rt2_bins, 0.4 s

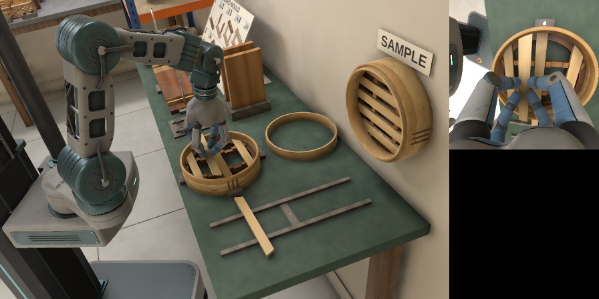R 389 149 85, -14 -6 -99, 93 -35 -11, 21, tips 0 -21 156, 21 0 156, 0 20 157, -22 0 157. Base. Camera 624 -701 720, -17 79 -59, 98 11 -15

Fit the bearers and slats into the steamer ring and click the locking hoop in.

0 128 129 123 128 128 131 245 128 128 128 128 128 128 128 128 128 128 128 128 128 128 128
